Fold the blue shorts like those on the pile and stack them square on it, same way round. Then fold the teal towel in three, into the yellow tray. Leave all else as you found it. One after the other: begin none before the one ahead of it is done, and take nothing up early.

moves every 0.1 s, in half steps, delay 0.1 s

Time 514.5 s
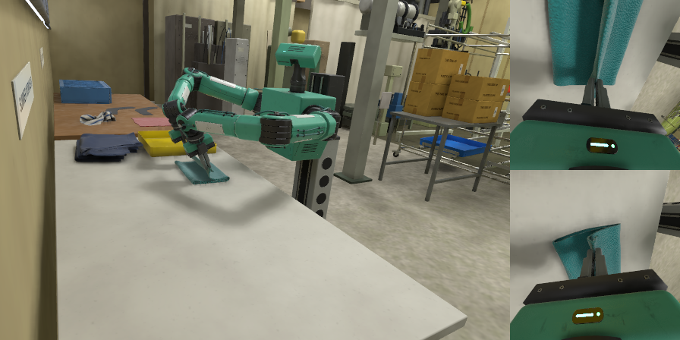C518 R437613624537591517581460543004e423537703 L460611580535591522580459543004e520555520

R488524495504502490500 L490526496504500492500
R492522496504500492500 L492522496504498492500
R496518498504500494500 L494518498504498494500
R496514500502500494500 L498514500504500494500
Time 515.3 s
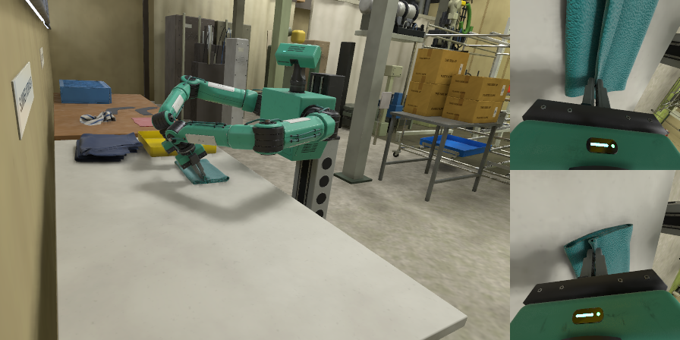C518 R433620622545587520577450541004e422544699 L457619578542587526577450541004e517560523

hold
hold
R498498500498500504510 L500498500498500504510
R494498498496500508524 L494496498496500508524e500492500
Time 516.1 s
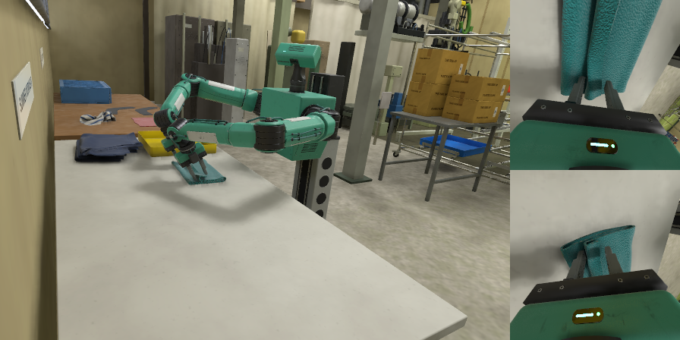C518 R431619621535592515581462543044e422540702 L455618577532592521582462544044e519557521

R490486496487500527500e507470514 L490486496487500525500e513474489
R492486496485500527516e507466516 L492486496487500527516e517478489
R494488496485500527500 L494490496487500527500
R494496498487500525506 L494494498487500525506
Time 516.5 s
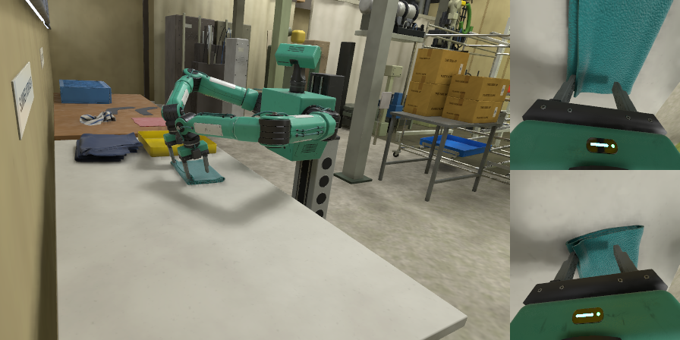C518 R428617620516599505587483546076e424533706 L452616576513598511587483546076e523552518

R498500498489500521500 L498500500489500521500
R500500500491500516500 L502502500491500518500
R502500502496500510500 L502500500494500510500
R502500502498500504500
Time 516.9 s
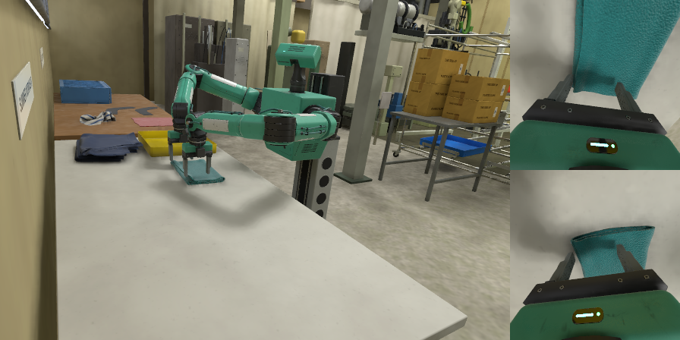C518 R428617619502600497588499547082e424530708 L452616575499600504588500547082e525550517

L502498502500500500500
hold
R502496500500500500497 L502498500500500500497
R502494500 L502494500
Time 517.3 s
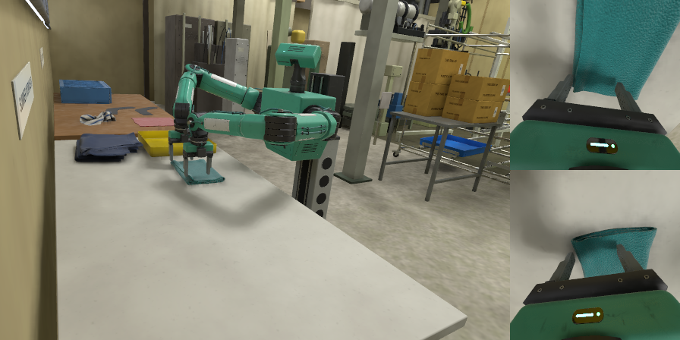C518 R428617619501600497588500547082e424530709 L452616575498600503588500547082e525550517

R502492502500500500495 L502490500500500500494
R504490502 L504486500
R504490500500500500491 L506486498500500500492
R504492500 L510488498
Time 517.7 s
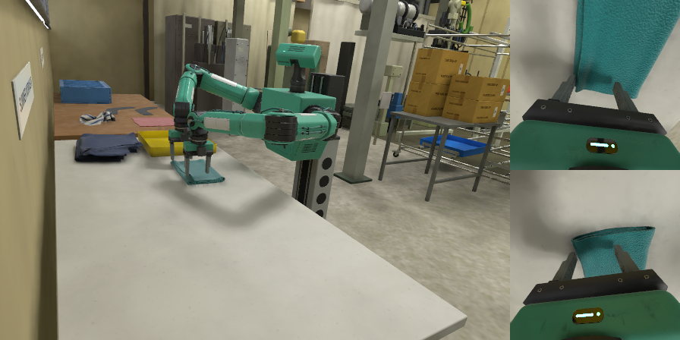C518 R428616619501600497588500547065e424530709 L452614575498600503588500547066e526549517

R504496500500500500485 L512492501500500500490
R504502500 L516498505
R504508498 L520504507500500500494
R502510498 L516508505
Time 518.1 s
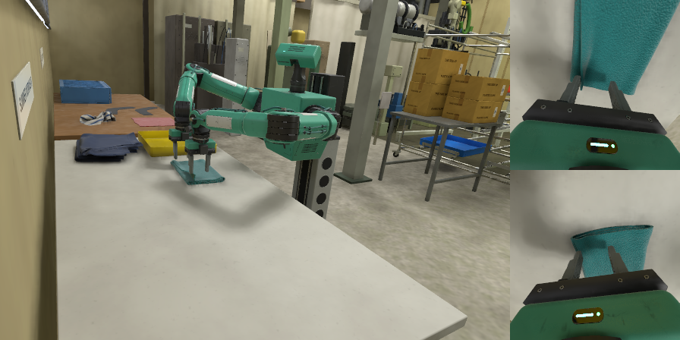C518 R429616619501600497588500547050e424530708 L455613576498600503588500547050e528549515

R500508500 L510510502
R500508500 L504514502
R500508500 L502518500e496508502
R500508500 L500516500e496506502
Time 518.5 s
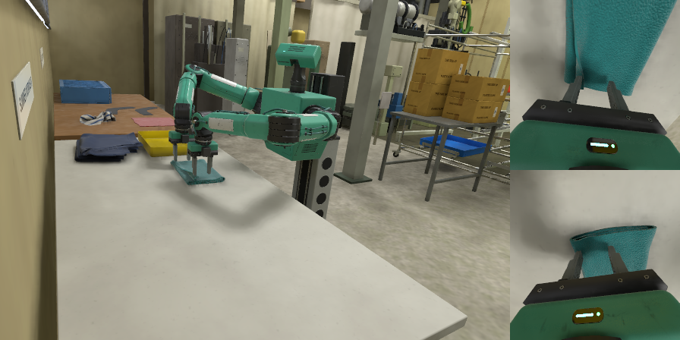C518 R428618619501600497588500547050e424531708 L456616576498600503588500547050e528551515

R500508500 L496512498e496506502
R500508500 L492508496e496506502
R500508500 L488506493e494504504
R502508500 L486506493
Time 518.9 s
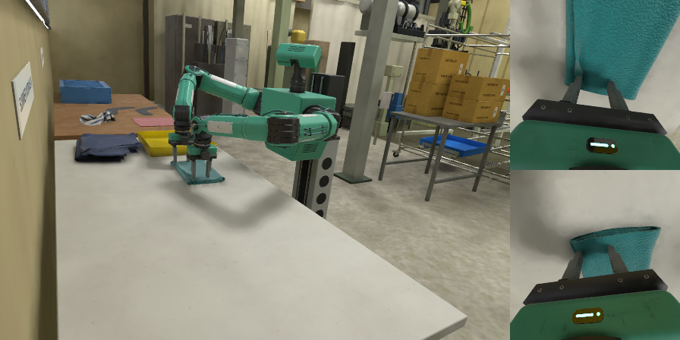C518 R428620619501600497588500547050e424533707 L455619575498600503588500547050e527551516

R502508502 L486506493
R502508502 L490508496
R502508502 L494508498
L498508500
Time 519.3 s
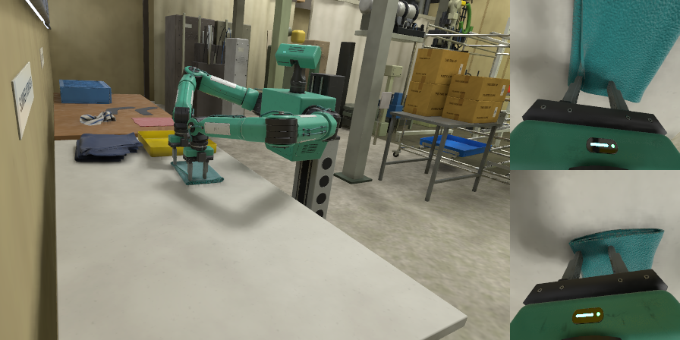C518 R428622619501600497588500547050e424533707 L452620574498600503588500547050e526552516

R502504500 L500510500
hold
R502504502
hold
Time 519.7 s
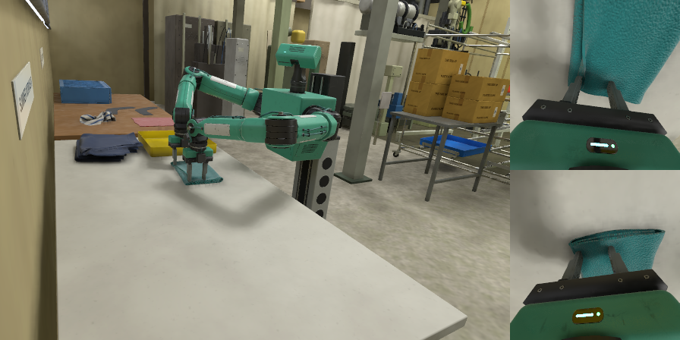C518 R428623619501600497588501547050e423534707 L452621573498600503588500547050e526552516

hold
L500502500
L498498498
L496492498
L496484498
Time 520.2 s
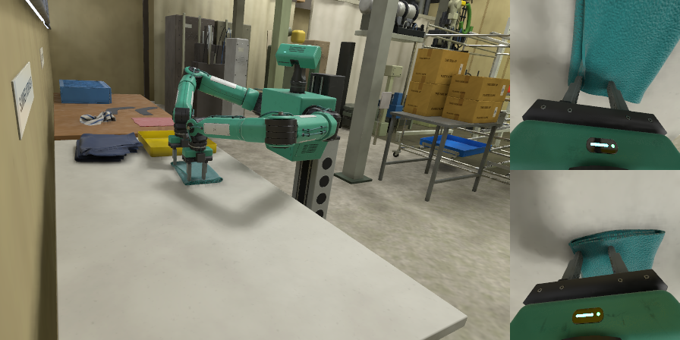C518 R428623619501600497588501547050e423534707 L451620573498600503588500547050e526552516

L498474500
L500468500
L504464502
L506464504
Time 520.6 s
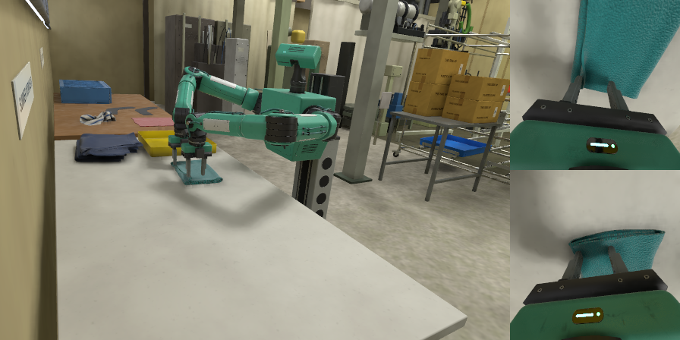C518 R428623619501600497588500547050e423534707 L451614573498600503588500547050e526550516

L512474505
L516488507
L523494513
L531496518e510490494
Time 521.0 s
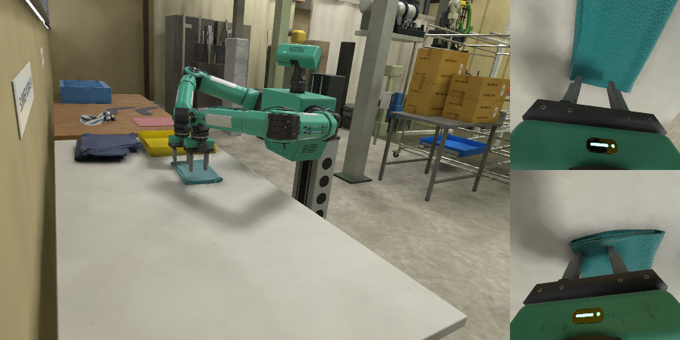C518 R428623619501600497588500547050e423534707 L454611575498600503588500547050e528548516

L533498518e510490494
L527500515e506498496
L519508511
L512516507
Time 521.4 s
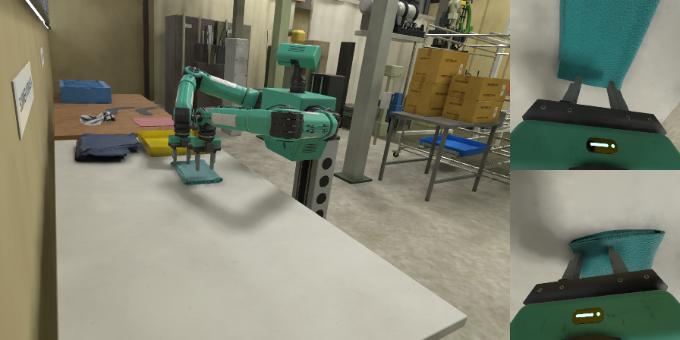C518 R428623619501600497588501547050e423534707 L460611578498600503588500547050e529547515

L508522504
L506524504
L504520504
L502512502
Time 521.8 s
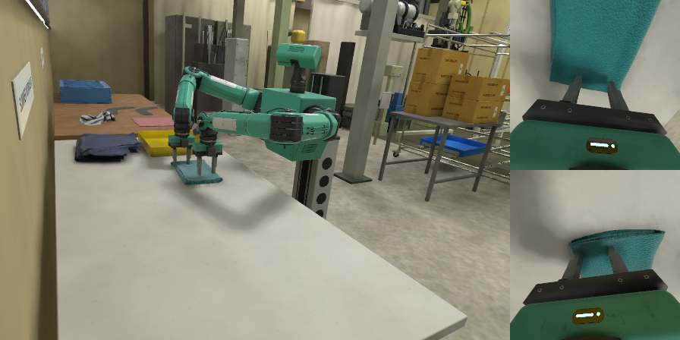C518 R428623619501600497588501547050e423534707 L461616578498600503588500547050e529550514

L502506500
hold
hold
hold
L498500500
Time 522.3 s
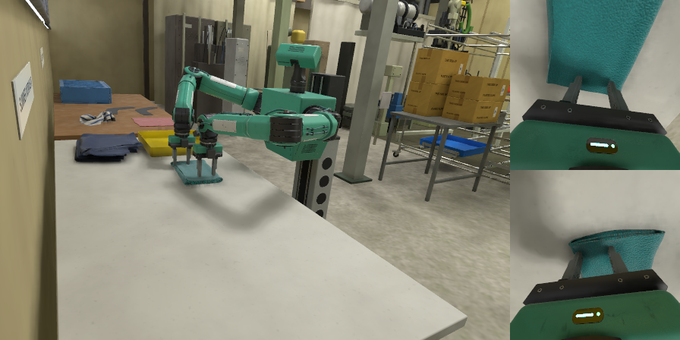C518 R428623619501600497588501547050e423534707 L461617578498600503588500547050e529550514

L496502498
L492504498
L490504496
L486504493
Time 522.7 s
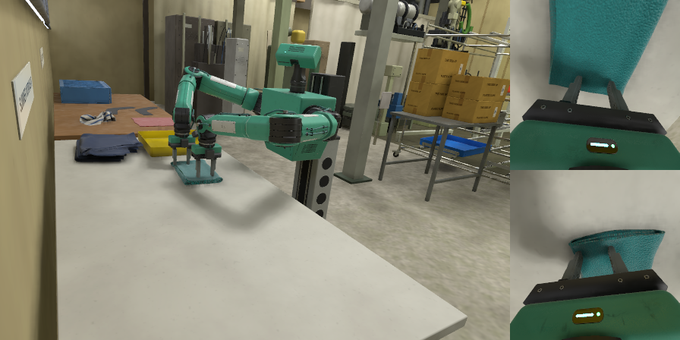C518 R428623619501600497588501547050e423534707 L459618577498600503588500547050e529551515

L484504491
L484502491
L484500491
L482500491
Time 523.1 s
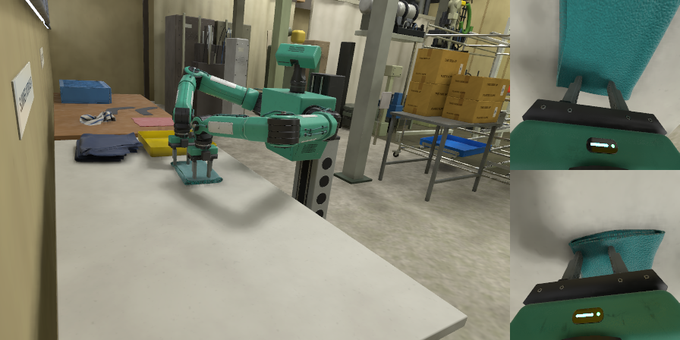C518 R428623619501600497588501547050e423534707 L455619575498600503588500547050e527552515

L482500491
L484500493
L488502495
L490506496
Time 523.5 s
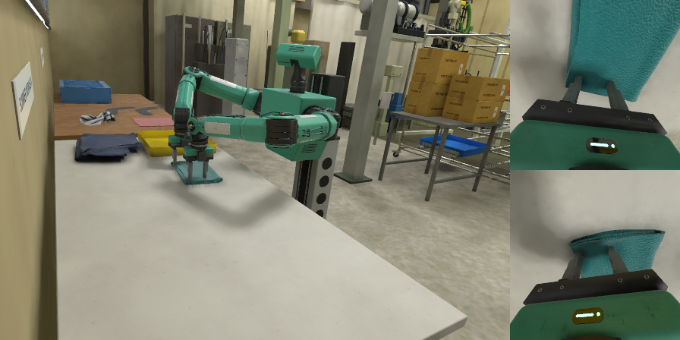C518 R428623619501600497588501547050e423534707 L452620573499600503588500547050e526552516

L494510498
L498510498
L498508498
hold
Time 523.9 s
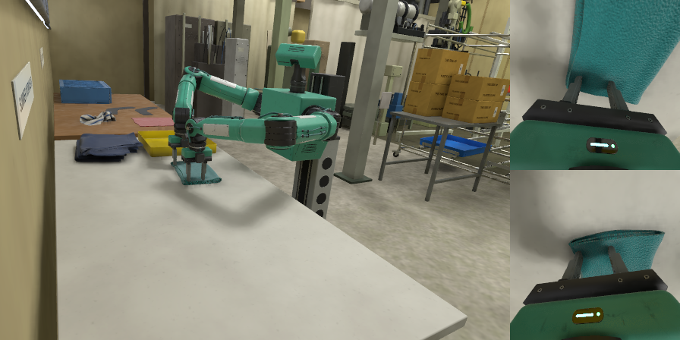C518 R428622619501600497588501547050e423534707 L451621573498600503588500547050e525553517

L500506500
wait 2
R504504502500500500495 L504504500500500500496
R506502504500500500490 L506502502500500500490
R506502504 L506504502
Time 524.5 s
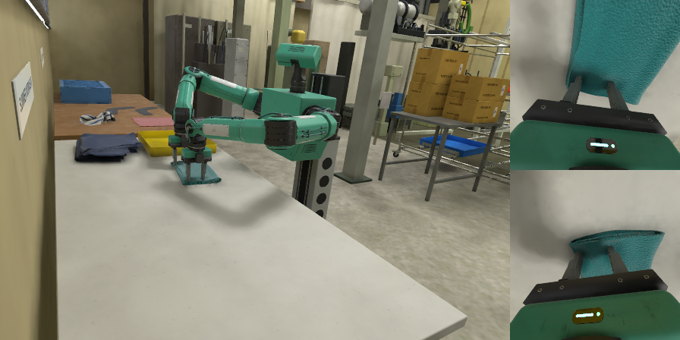C518 R428623619501600496588501547040e423533707 L451621573498600503588500547040e526553516

R508502504500500500495 L506504504500500500496e500496500
R508502504 L508504504
R508502504500500500495 L510504504500500500494
R508504504 L510504504
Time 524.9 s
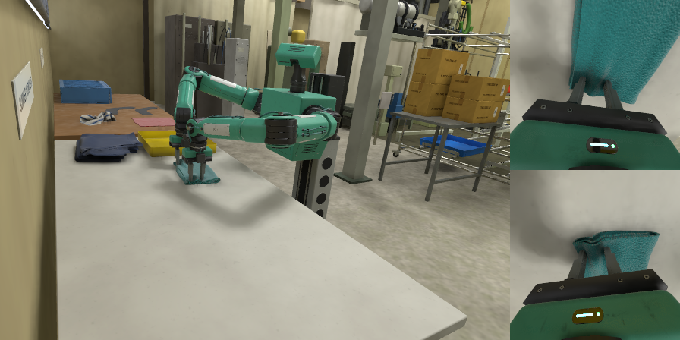C518 R429622619501600496588501547030e424533708 L451621574498600503588500547031e526552516

R506504504502500498496 L508504504500500500495
R506502504 L508504504
R508502504500500500494 L508504504500500498495
R508502506 L508504504
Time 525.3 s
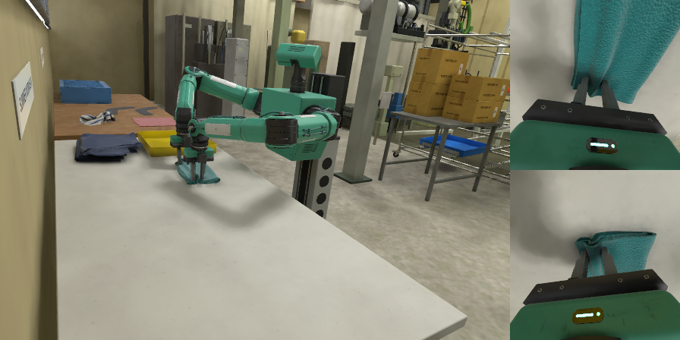C518 R430623620501600497588500547021e424533708 L453621574498600503588501547022e526552516

R508502506500500500495 L508504504500500500494
R508504504 L510504502
R506504504500500500492 L510506502500500500491
R506502504500500500492 L508506502500500498491
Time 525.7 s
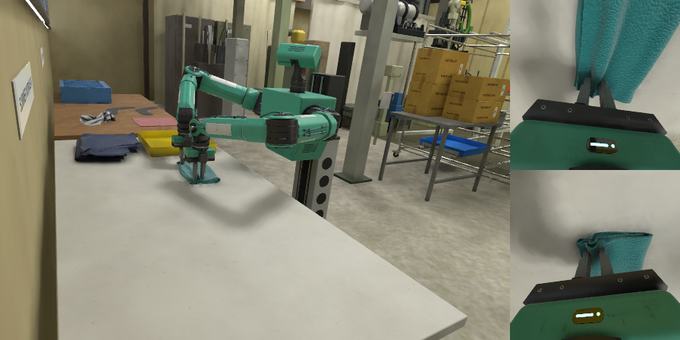C518 R431623620501600497588501547012e424533708 L454621575498600503588501547013e527552516

R504504504500500500494 L506508502500500498493
R504504502502500500494e500498494 L506508502500500498494
R502504502502500500495e500498492 L506508500500500498494
R502504502500500498495e500502496 L504508500500500498494
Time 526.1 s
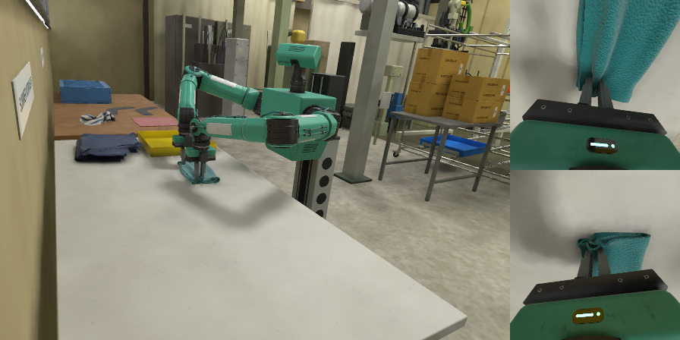C518 R432622621501600497588501547011e424532708 L454620575498600503588501547012e527552516

R502504502500500498495e498506500 L504508500500500500494
hold
hold
hold
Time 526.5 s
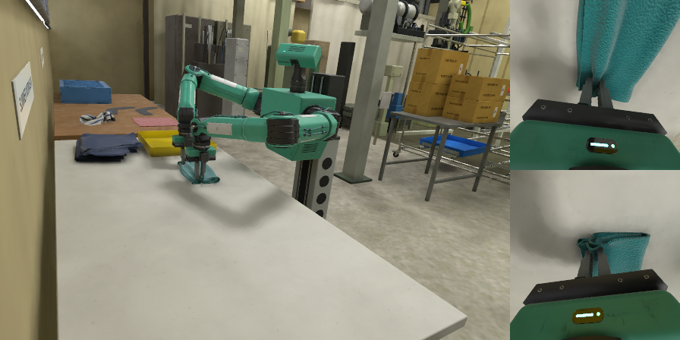C518 R432622621501600496588500547011e424532708 L454620575497600503588501547011e527552516

hold
R502500502 L504504500
R502494502 L504498500
R504486504 L504490500
R504478504 L504482500
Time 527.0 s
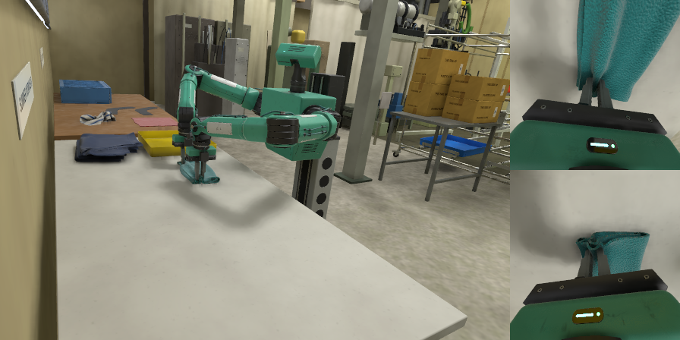C518 R432621621501600497588500547010e424531709 L454619575498600503588501547011e527552516

R504468502 L504470502
R506462502 L506460502
R506458504 L506456502
R506458504 L508456502
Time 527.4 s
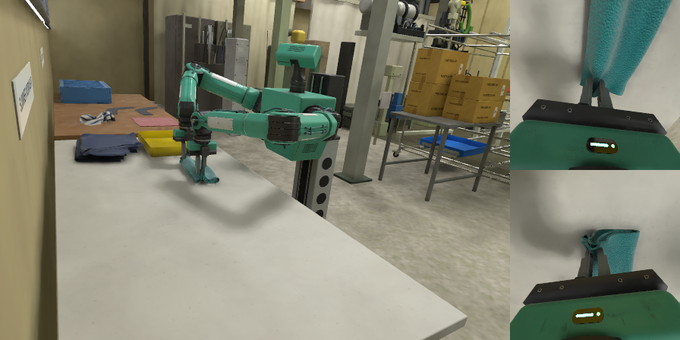C518 R433614621501600497588500547010e425528711 L455612575498600503588501547011e528548515

R506458504500498500500 L508458502500498498500e502480502
R506456504e508478504 L508456504e504476504
R508458504 L510458504e504476502
R508458504 L510456504500498500500
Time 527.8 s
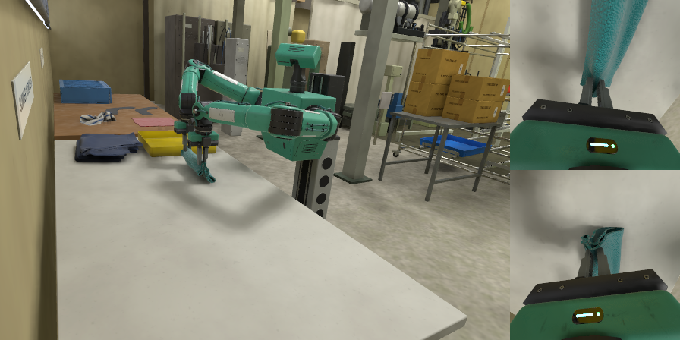C518 R434605622501600496588500548010e427523713 L456603576498600503588500548011e529543516

R508458504502498500500 L512458505
R508458506 L512458507500498500500
R510458504500498500500 L514460507
R510458504 L514458507500498500500
